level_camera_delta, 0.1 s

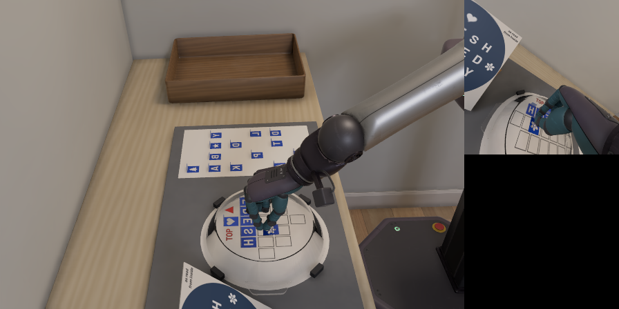R 30 646 578, -7 100 1, -99 -7 12, 0, tips 15 41 124, 17 52 126, 7 45 65, -10 42 58, -22 41 53. Base. Camera 750, -3 63 77, 100 4 0

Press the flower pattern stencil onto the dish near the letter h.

R491510468500500500500t501507498i501494497m500500500r500500500l501499501 B500500500
